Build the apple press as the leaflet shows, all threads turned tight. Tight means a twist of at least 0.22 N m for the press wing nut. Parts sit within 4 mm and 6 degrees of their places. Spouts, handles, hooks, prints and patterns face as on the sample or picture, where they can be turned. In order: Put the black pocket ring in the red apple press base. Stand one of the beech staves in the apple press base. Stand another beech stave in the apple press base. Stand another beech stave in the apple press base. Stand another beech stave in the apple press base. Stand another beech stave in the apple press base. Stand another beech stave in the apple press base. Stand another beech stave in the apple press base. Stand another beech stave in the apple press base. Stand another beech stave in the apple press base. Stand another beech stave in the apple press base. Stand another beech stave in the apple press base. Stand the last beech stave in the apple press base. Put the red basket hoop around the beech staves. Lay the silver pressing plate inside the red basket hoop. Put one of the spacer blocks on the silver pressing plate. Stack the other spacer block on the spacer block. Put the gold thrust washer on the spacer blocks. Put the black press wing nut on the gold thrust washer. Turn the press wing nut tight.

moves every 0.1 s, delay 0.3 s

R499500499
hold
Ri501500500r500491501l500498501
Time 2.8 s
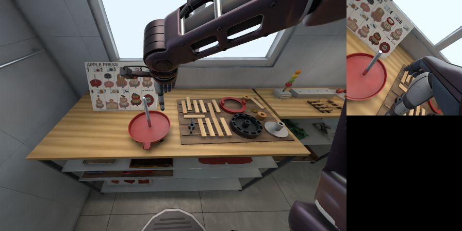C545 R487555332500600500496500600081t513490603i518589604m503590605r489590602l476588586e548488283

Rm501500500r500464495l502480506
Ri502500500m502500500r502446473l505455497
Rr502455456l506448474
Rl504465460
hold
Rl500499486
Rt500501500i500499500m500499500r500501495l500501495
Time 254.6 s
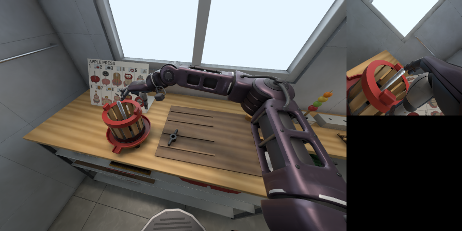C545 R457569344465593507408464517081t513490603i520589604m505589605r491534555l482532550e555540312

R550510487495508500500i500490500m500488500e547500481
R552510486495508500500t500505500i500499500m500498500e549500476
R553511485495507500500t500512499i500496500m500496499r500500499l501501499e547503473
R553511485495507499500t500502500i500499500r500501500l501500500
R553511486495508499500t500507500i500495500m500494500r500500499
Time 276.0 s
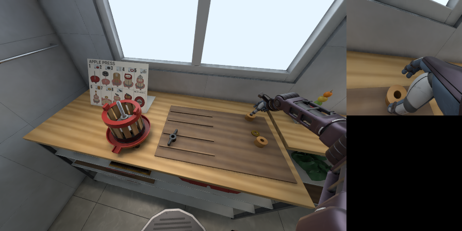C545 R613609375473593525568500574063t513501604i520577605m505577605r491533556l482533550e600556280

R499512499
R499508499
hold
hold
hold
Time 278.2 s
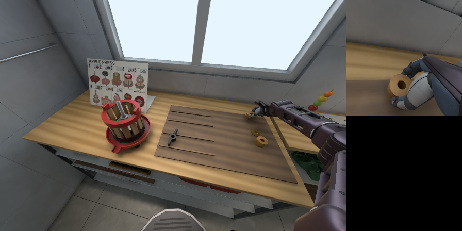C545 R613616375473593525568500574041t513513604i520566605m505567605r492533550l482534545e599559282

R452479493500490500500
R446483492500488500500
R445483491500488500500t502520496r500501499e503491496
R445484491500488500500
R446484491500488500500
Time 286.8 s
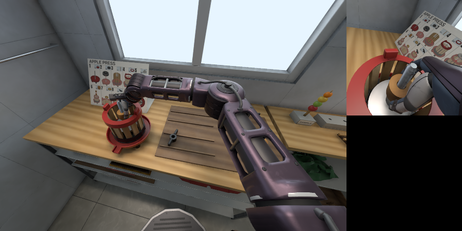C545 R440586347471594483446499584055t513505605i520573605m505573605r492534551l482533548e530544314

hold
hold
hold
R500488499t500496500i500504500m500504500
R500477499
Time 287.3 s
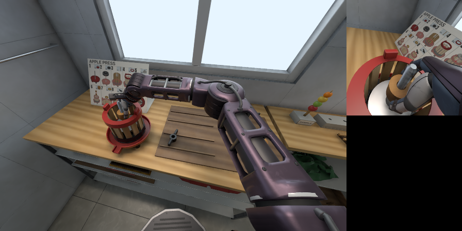C545 R440585347471594483446499584055t513505605i520573605m505573605r492534555l482533550e530544314

R500470499
R503470500
R514473506
R528480511
R542493506500501500500e539495499
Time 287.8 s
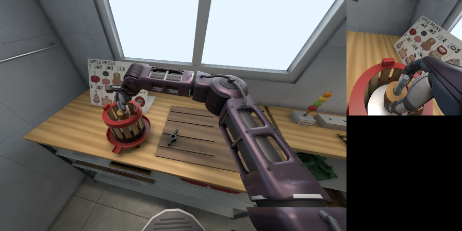C545 R440576347471594483446499584063t513502605i520577605m505577605r492534555l482533550e530540314

R551505499500502500500
R556511493500503500500
R556513492500503500500
R556514492499502500500
R556514492499502500500e552509483
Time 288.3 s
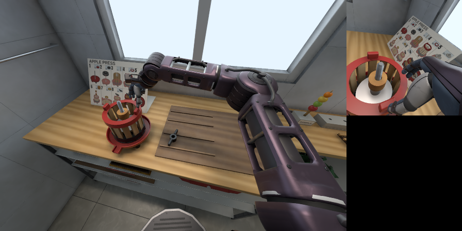C545 R458572350470594484448498585063t513501605i520577605m505577605r492534555l482533550e544537313

R556514491499502500500e550506479
R555514491500503500500
R554514492500503500500
R555513492499503500500
R555513492
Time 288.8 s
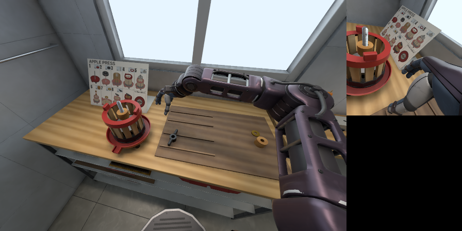C545 R487579346468594485452498588063t513501605i520577605m505577605r492534555l482533550e571541306

R555514492499502499500
R555513492500503499500
R555513492500503500500
R555513492499502500500e527505462
R555514492499502500500e524504463
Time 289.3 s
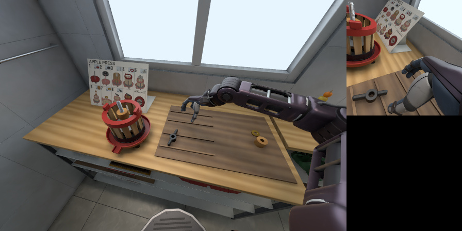C545 R515586343468594486457499590063t513501605i520577605m505577605r492534555l482533550e593547290

R554514493499503500500e520503464
R555514493500503500500
R555513493500502499500
R555513493500502499500
R555513493499503500500
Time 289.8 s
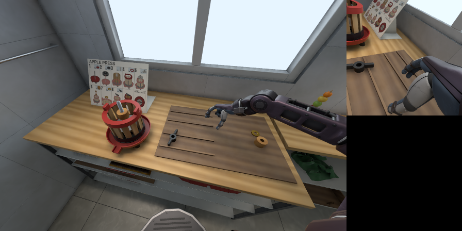C545 R544593339466593487461499592063t513501605i520577605m505577605r492534555l482533550e606550271

R555513492499503500500
R555514492500503500500
R554513493500502500500
R556514493500502500500
R554513493500502499500
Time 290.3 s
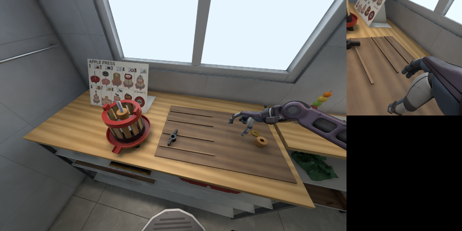C545 R572600336465593488465499594063t513501605i520577605m505577605r492534555l482533550e611552257

R551513493500503499500
R543510494
R525506497
R509502499
hold
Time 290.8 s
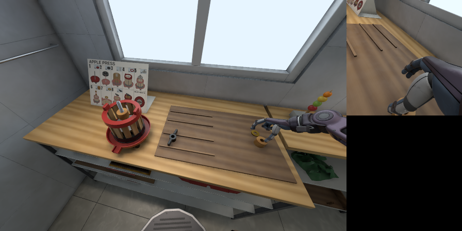C545 R600607333464593490470499595063t513501605i520577605m505577605r492534555l482533550e612553252

hold
hold
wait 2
R498500501
hold
hold
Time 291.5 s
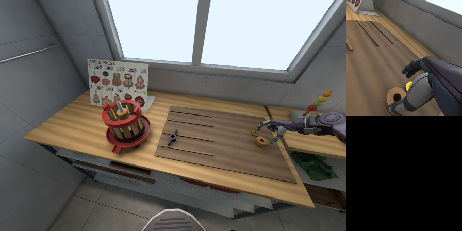C545 R604608332465593489470499595063t513501605i520577605m505577605r492534555l482533550e612553253

hold
R501508497499501500500
R503517496
R503520496
R502518498
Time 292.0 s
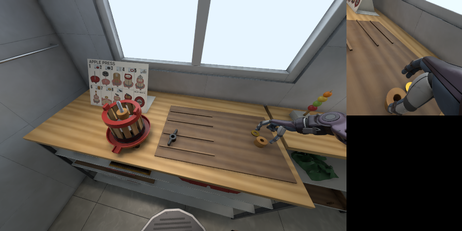C545 R604608332465593489470499595063t513501605i520577605m505577605r492534555l482533550e612553253

R500516499
R499514500
R499508500
hold
hold
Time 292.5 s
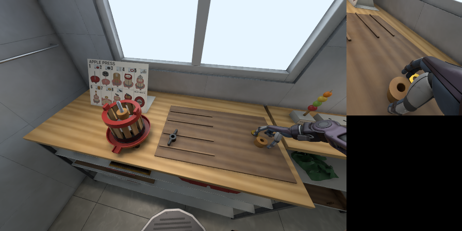C545 R606618331465593489470500596063t513501605i520577605m505577605r492534555l482533550e611555255

hold
Rt500511500i500489500m500488500
hold
Rt500511500i500489500m500489500
Rt500503500
Rt500502500i499499500m500498500
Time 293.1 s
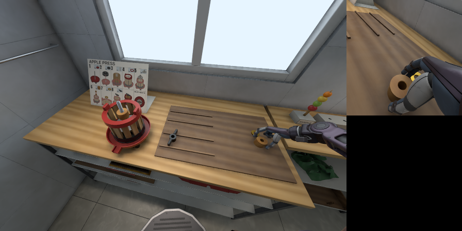C545 R606619331465593489470500596054t513506605i520572606m505571606r492534555l482533550e611556255

Rt501510499i499496500m500495499r500500499l500501498
Rt501519497i499493499m500492498r500500497l501500498
Rt501520496i499491498m500491497
Rt501521496i499488498m500489497l501500498
Rm499488497r500500498
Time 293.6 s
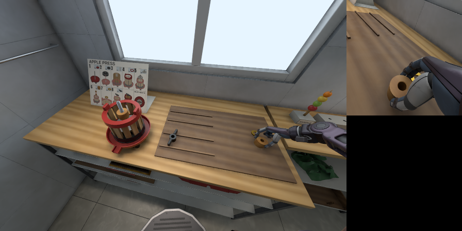C545 R606619331465593489470500596043t513511605i520567606m505565606r492534555l482533549e611556255

Rr500500498l500500498
Rr500500498l500500498
hold
R499497499r499500498l500500498
R499487499
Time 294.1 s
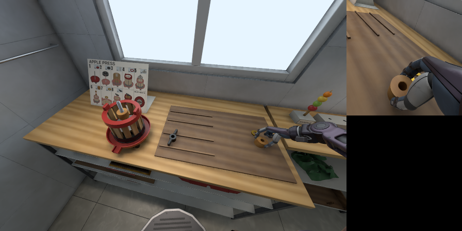C545 R606619331465593489470500596041t513512605i520565605m504565605r492534551l483533546e611556255

R497476500
R488469501500499500500t500521496i499491498m501489497r500501498l500501499
R477468503
R462473504500498500500
R451479506500498500500
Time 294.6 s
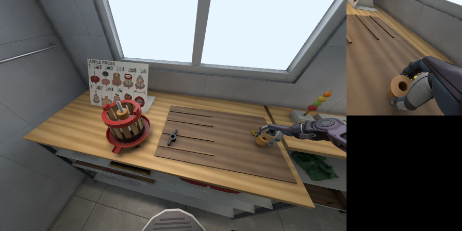C545 R605613331465593489470500596041t513512605i520565605m504565605r491534549l482533544e612555254

R445482506500497500500
R444483506500497500500
R444483506500497501500
R444483506500497501500
R444483506
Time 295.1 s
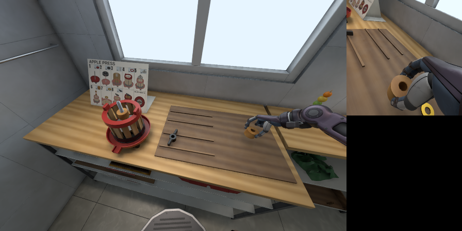C545 R584601334466593487467500594041t512512605i520565605m505565605r492535548l482534544e612552252

R444483506500498500500
R445483506500497500500
R444482506
R445483506500498501500
R445483506500497501500
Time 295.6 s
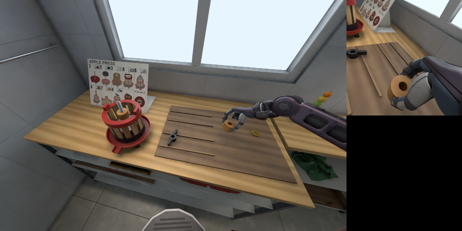C545 R556593337466593486463500593041t512512605i520565605m505565605r492535548l482534544e610553260

R444483505500497500500
R444483505500498500500
R444483505501498500500
R445483506501497500500
R445483506500497500500
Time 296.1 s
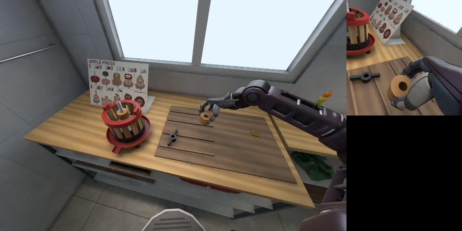C545 R528584340467593484458500591041t512512605i520565605m505565605r492535548l482534544e602553278

R445483506500498501500
R444483505500498501500
R445483505501497500500e462458524
R445483505e459454521
R446481506501498500500e456468519
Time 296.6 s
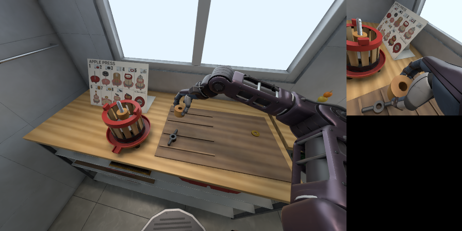C545 R501576343467593483454500589041t512512605i520565605m505565605r492535548l482534544e586550297

R445483505
R445483506500497500500
R445483505
R445483504501498500500
R446484504501498501500e448490505
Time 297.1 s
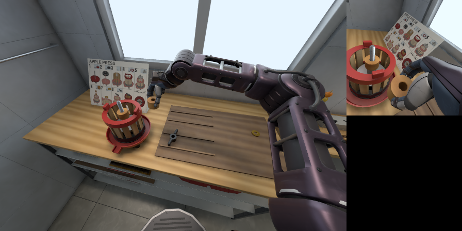C545 R473567346468593481451500587041t512512605i520565605m505565605r492535548l482534544e564536308

R448487503501498501500
R455493500
R464500496500499500500
R479502496
hold
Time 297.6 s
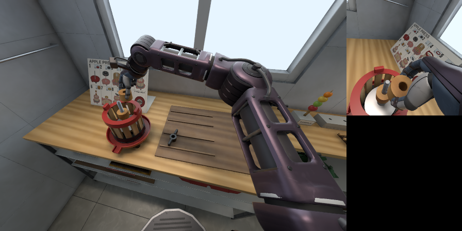C545 R446560348469593480447500585041t512512605i520565605m505565605r492535548l482534544e537531312

hold
hold
hold
hold
R500499498
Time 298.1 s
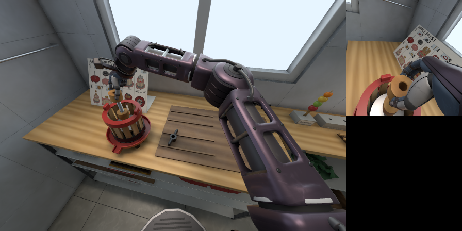C545 R439561347469593480446501584041t512512605i520565605m505565605r492535548l482534543e528532312

hold
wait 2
R500500499501500499500
R499501499502500496500
R498503498503500493500
R497504498502500494500
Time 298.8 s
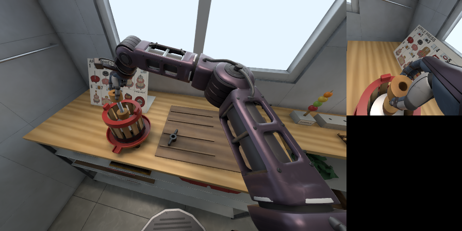C545 R439561347469593480446500584041t512512605i520565605m505565605r492535548l482534543e528532312

R498505499501500497500
R500505500
R500505499
R500505498
R499505498
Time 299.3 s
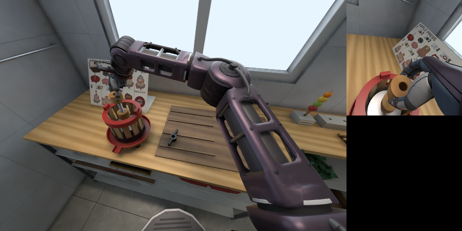C545 R439563347476596483446502584041t512512605i520565605m505565605r492535548l482534544e525531311

R500505499
R500505499
R500503499
hold
R499500499
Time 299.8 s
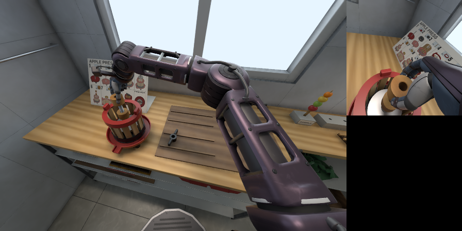C545 R439566347476595483446502584041t512512605i520565605m505565605r492535548l482534544e526532312

hold
hold
R500510498
R500520498e502506502
R500523499
R499520499500500500500
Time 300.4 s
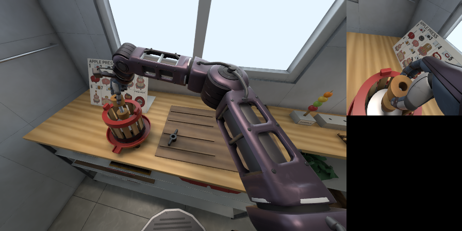C545 R439567347476595483446502584041t512512605i520565605m505565605r492535548l482534543e526533312

R499515499
R500510499
R500504499
hold
hold
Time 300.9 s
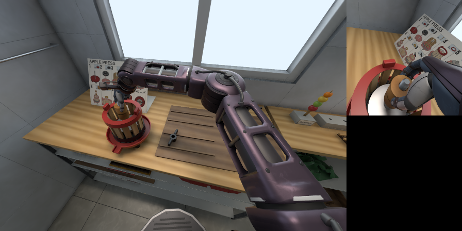C545 R439577347476595482446502584041t512512605i520565605m505565605r492535548l482534543e526537313

Rt501516497i498493499m500492498r500501499l500501499
Rt500505500i499498500m500497500r500501500l500501500
Rt500499500i500501500m500501500r500499500l500500501
Rt500497500i501503500m500503500r500499500l500499501
Rt500496500i501505500m500505500
Rt500494500i500507500m500508500r500500503l500500501
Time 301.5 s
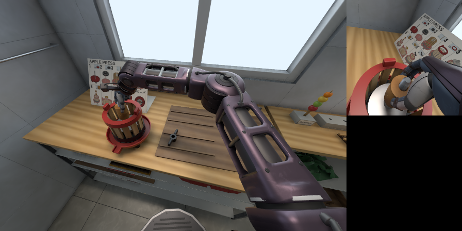C545 R439578347476595482446502584042t512511605i520565605m505565605r492536547l482535543e527538313

Rt500497500m500506500r500499503l500500503
Ri499503500m500503500r500501504l501499503
Rr500499505l500500502
Rl501499503
hold
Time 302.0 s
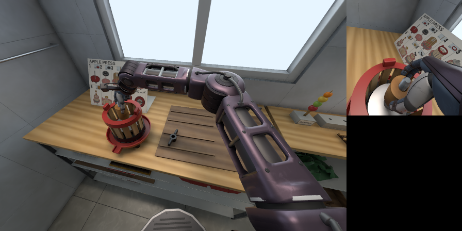C545 R439578347476595482446502584055t512505605i521573605m505573605r492534550l481534546e526538313

Rr500500502
Rl500500502
R499499499l500500501
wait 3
R501487499
R504476501
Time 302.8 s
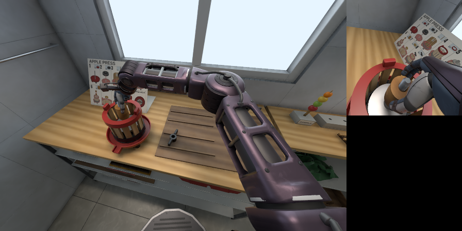C545 R439577347476595482446502584055t512505605i520573605m505573605r492534556l482533550e526537313

R513474507
R520479511
R517488510
hold
hold
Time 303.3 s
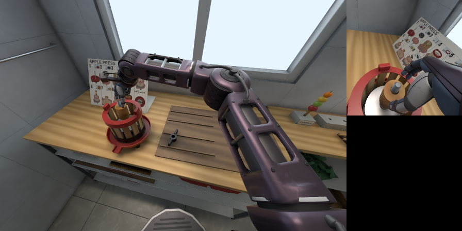C545 R442570349476595483447502584055t512505605i520573605m505573605r492534556l482533550e528534313

hold
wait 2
Rt500499500i499502501m500496499
Rt500494501i497508501m499481491
Rt500488500i494513500m499470476
Rt500486499i494513498m500469466
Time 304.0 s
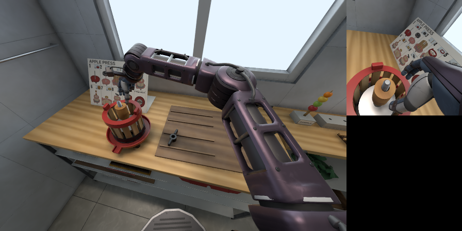C545 R445568351476595482446502584055t512505605i520573605m505573605r492534556l482533550e530534313

Rm501482467
hold
hold
Rt500499500m500500497
R503500499t500505501i499495502
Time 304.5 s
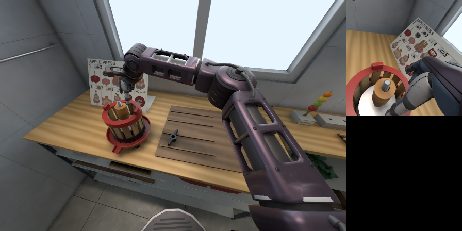C545 R445568351476595482446502584059t512491604i513589604m505537568r492534556l482533550e530534313

R517504498500500499500t501511498i500489497
R534509498501500498500t501515492i500489496e533500501
R547513498502500498500t500513488i500487487e546502499
R553514497502500498500t500509491i500492492e551504496
R555515496501500498500t499503500i500494498m500500499r500500499e551506493
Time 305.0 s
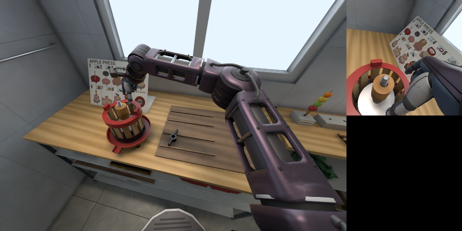C545 R450569351477596482447503584048t513498604i513580604m505537563r492534556l482533550e533534313

R555515497501500497500t500500498i500498496r499500500
R554515497501500497500t500502498i500499499r499500500
R554516497502500497500t501507497i501494498m500500498r500500498l500500498
R554515497502499497500t500499499i500501498m500499500r501500500l501500500
R554515498502499497500t500500499i500501499
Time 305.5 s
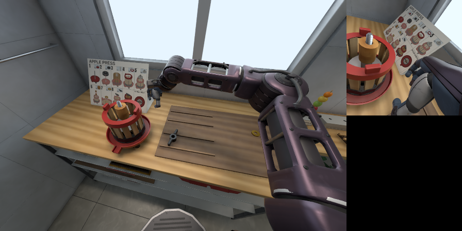C545 R477576350480597486447502585032t513508595i513569594m505537562r491534555l482533550e558536310

R552515498501500497500t500503499i500498499m500499500r500501500l501500500e539508477
R553515498501500497500t500499498i500501499m500500501r500500501l500500501e537508475
R553515497501500497500e535507473
R554515497502500497500
R554515497502500497500
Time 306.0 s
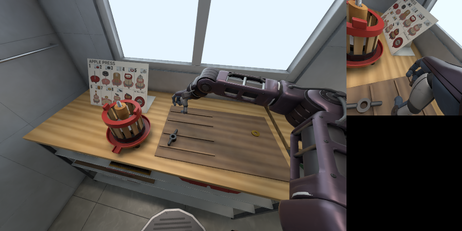C545 R505584350484598489447501585027t513512592i513567592m505536562r492534555l483533549e580542301

R554515498
R553515498501500497500
R553515498502500497500
R553515498502500497500
R554515498502500497500e517505473
